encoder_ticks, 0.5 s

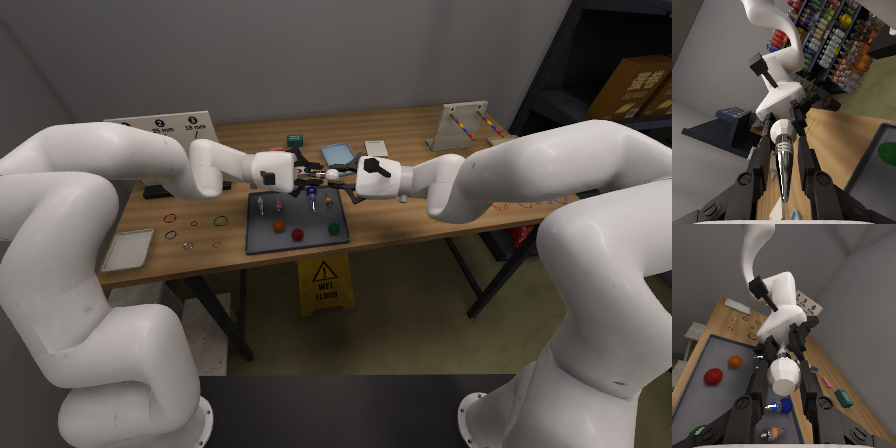R joints 51 13 -42 125 109 80 -166, 547 -11 179, 17 98 -3, 84 -13 53, 33. L joints -9 27 13 105 83 92 167, 559 54 178, -17 -98 3, -46 5 -89, 30. Camera -24 0 644, 66 0 -75, -1 -100 0
2633,2197,1574,3466,3289,2957,154,33,1951,2352,2199,3242,2988,3097,3946,30

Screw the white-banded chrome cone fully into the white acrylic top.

2633,2197,1575,3466,3289,2958,152,0,1951,2353,2200,3243,2988,3097,3948,0
